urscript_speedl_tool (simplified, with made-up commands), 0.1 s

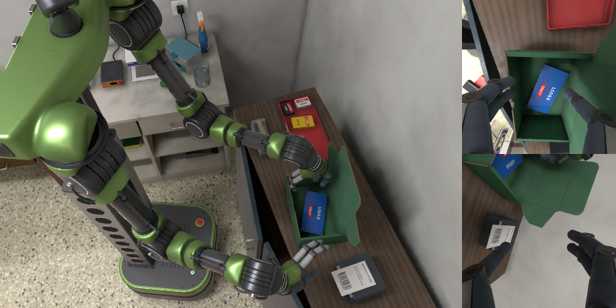R 208 1099 303, 80 35 49, 10 -88 46, 89, tips 0 -54 146, 12 53 146, -12 53 146. L 228 1216 591, -1 100 -1, 100 1 5, 78, tips 0 48 145, 12 -47 147, -12 -47 147. Base. Camera 2307, -2 86 51, 100 3 0

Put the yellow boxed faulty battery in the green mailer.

right: speedl(in_tool([0.000, 0.000, 0.000, 0.00, 0.00, 0.00]), a=5)
right: rq_move(74)
right: set_thumb([0.000, 0.000, 0.000])
right: set_index([0.000, 0.000, 0.000])
right: set_middle([0.000, 0.000, 0.000])
left: speedl(in_tool([0.227, 0.061, 0.015, 0.13, -0.03, -1.13]), a=5)
left: rq_move(96)
left: set_thumb([0.000, 0.000, 0.000])
left: set_index([0.000, 0.000, 0.000])
left: set_middle([0.000, 0.000, 0.000])
set_base([0.000, 0.000, 0.00])
